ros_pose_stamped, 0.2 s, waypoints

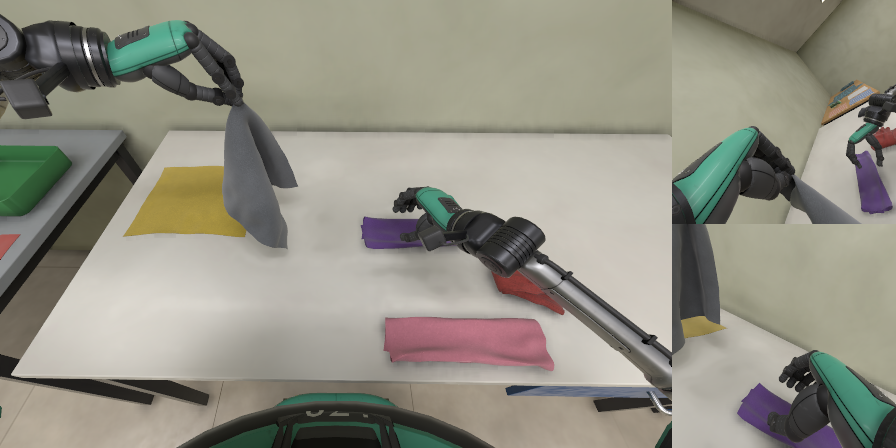R 453 -134 917, 28 35 -89, 94 10 33, 44, tips 15 17 124, 21 76 125, 4 76 125, -13 77 122, -28 78 109. L 488 146 1158, 24 -60 -76, -29 71 -65, 0, tips 11 -41 124, 21 -47 125, 3 -51 125, -12 -47 122, -27 -49 109. Base. Head 0 49. Camera 104 0 1359, 61 0 -79, 0 -100 0
right_pose: {position: {x: 0.4525, y: -0.1340, z: 0.9171}, orientation: {x: -0.631, y: -0.741, z: -0.229, w: 0.010}}
right_gripper: {position: 0.0437}
right_thumb: {thumb_x: 0.0151, thumb_y: 0.0175, thumb_z: 0.1241}
right_index: {index_x: 0.0211, index_y: 0.0761, index_z: 0.1252}
right_middle: {middle_x: 0.0038, middle_y: 0.0763, middle_z: 0.1253}
right_ring: {ring_x: -0.0128, ring_y: 0.0768, ring_z: 0.1220}
right_little: {little_x: -0.0278, little_y: 0.0783, little_z: 0.1091}
left_pose: {position: {x: 0.4875, y: 0.1457, z: 1.1576}, orientation: {x: -0.181, y: 0.921, z: -0.338, w: 0.066}}
left_gripper: {position: 0.0000}
left_thumb: {thumb_x: 0.0107, thumb_y: -0.0412, thumb_z: 0.1236}
left_index: {index_x: 0.0211, index_y: -0.0473, index_z: 0.1247}
left_middle: {middle_x: 0.0029, middle_y: -0.0506, middle_z: 0.1251}
left_ring: {ring_x: -0.0122, ring_y: -0.0470, ring_z: 0.1218}
left_little: {little_x: -0.0274, little_y: -0.0491, little_z: 0.1094}
base: {forward: 0.0000, left: 0.0000, turn_left: 0.000}
head: {pan: 0.001, tilt: 0.850}

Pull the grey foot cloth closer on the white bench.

right_pose: {position: {x: 0.4611, y: -0.1159, z: 0.9280}, orientation: {x: -0.606, y: -0.752, z: -0.249, w: 0.074}}
right_gripper: {position: 0.0438}
right_thumb: {thumb_x: 0.0152, thumb_y: 0.0178, thumb_z: 0.1241}
right_index: {index_x: 0.0211, index_y: 0.0756, index_z: 0.1251}
right_middle: {middle_x: 0.0038, middle_y: 0.0759, middle_z: 0.1252}
right_ring: {ring_x: -0.0127, ring_y: 0.0764, ring_z: 0.1220}
right_little: {little_x: -0.0278, little_y: 0.0785, little_z: 0.1091}
left_pose: {position: {x: 0.4825, y: 0.1464, z: 1.1585}, orientation: {x: -0.145, y: 0.928, z: -0.340, w: 0.052}}
left_thumb: {thumb_x: 0.0199, thumb_y: -0.0800, thumb_z: 0.1027}
left_index: {index_x: 0.0183, index_y: -0.0282, index_z: 0.1141}
left_middle: {middle_x: 0.0047, middle_y: -0.0386, middle_z: 0.1191}
left_ring: {ring_x: -0.0122, ring_y: -0.0472, ring_z: 0.1218}
left_little: {little_x: -0.0274, little_y: -0.0490, little_z: 0.1094}
base: {forward: 0.0001, left: -0.0002, turn_left: 0.000}
